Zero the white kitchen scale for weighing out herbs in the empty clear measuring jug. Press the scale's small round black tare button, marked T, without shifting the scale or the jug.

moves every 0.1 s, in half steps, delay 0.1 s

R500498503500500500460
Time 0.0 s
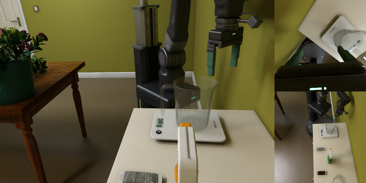C524 R566560415500600500418500443110e555477504

R492486506497496497460
R481466513495490493460
R463448518493486489500
R443436517492482488460
R424436512492482488460
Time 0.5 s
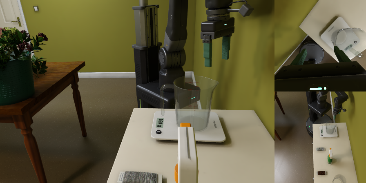C524 R562554417505600497422502437087e552475509

R415446504492482488460
R410460494492480488460
R405472487492480488472
R403484481492482488500
R403498475492482488500
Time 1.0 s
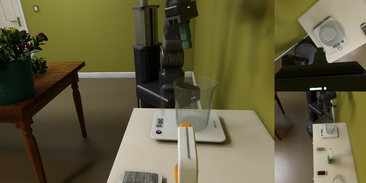C524 R539541417518598491436505424000e544474513

R407510470492480488500
R411522466490480487500
R416534463490482487500
R424546459492482488500
R437560459492482488500
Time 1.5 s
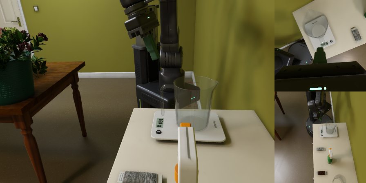C524 R511546407534593488453506412000e534479499

R450572460490480487500
R467582461490480487500
R483588462492482488500
R499588467491484489500
R509580474491484489500
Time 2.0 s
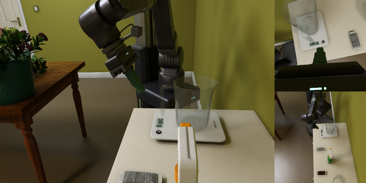C524 R500568396548587489471504404000e521490480

R516566482492484488500
R516552487493486489500
R512530495495490493500
R507510498
hold
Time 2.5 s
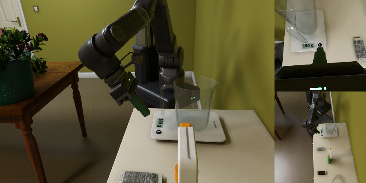C524 R504583391557582491483500401000e517498471

R500498503
hold
hold
hold
R502496504
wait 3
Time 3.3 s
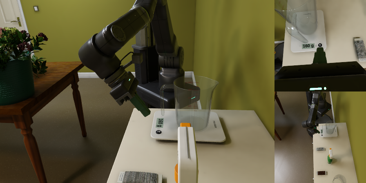C524 R504582391557582490483500401000e517498471

R523518498
R542538497
R545548496
R535546496
R523538498
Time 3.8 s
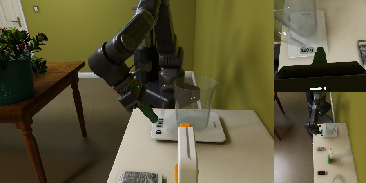C524 R511589391557582491483500401000e519499469

R509528502
R503520503499500502500
R502516501
R500508503
R500506503
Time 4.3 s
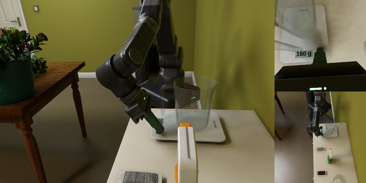C524 R514597390556582490483500401000e520500466

hold
hold
R500492503
R497474503
R485454505
R469442508500500500540
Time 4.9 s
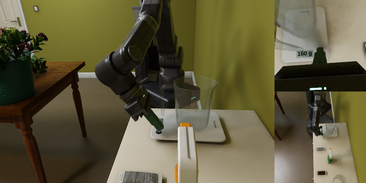C524 R513594390556582490483500401000e520500467

R454434511500500500540
R443432512500500500540
R436432514500500500540
R433434514500500500540
R432436515500500500540
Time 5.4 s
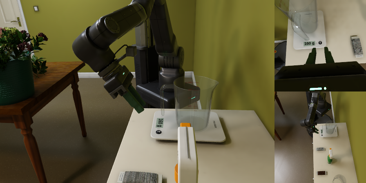C524 R498576393556582490483500401036e516497472

R434440515500500500540
R446452511500500500540
R460464510500500500526
R479480506
hold
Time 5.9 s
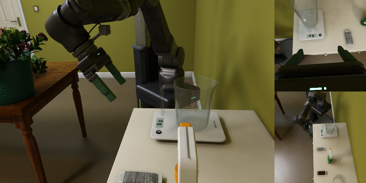C524 R483563396556582490483500402110e509499474

R502500501
hold
hold
hold
hold
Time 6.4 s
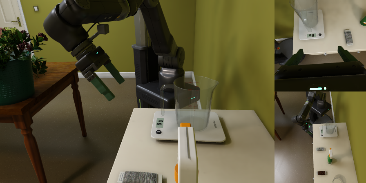C524 R483563396556582490483500401110e508499474

hold
hold
hold
hold
hold
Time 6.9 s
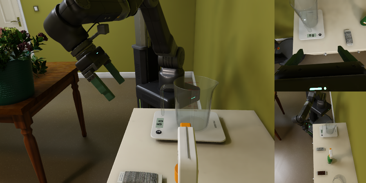C524 R483563396556582490483500401110e508499474

done
